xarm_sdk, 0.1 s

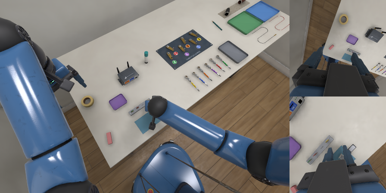R 395 -248 850, 24 -28 -93, -78 -63 -1, 34. L 595 -17 1100, 0 0 -100, 0 -100 0, 94. Base. Camera 274 -39 1491, 28 -31 -91, -77 -64 -1
right.set_servo_cartesian([395.1, -247.8, 850.4, -179.7, -21.6, -51.1])
right.set_gripper_position(311)
left.set_servo_cartesian([594.6, -17.4, 1100.1, -180.0, 0.0, 0.0])
left.set_gripper_position(850)
base.move(0.0, 0.0, 0.0)

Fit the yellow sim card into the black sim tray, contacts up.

right.set_servo_cartesian([408.9, -249.4, 848.4, -180.0, -29.1, -34.9])
left.set_servo_cartesian([594.2, -17.6, 1100.3, -180.0, 0.0, 0.0])
base.move(-0.1, 0.0, 0.0)
